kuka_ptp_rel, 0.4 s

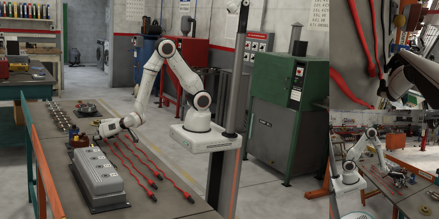R joints 10 32 134 60 -59 -65, 536 -261 899, -3 -82 -57, 100 0 -5, 13, tips 24 42 155, 25 92 156, 9 61 105, -14 57 94, -30 56 84. Torso joints 595. Base. Camera 1074 1602 1622, -43 -86 -26, -90 43 6

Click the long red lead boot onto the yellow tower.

PTP_REL {A1 0.43, A2 2.08, A3 -0.77, A4 -0.74, A5 -1.08, A6 1.42}
GRIP(13.8)
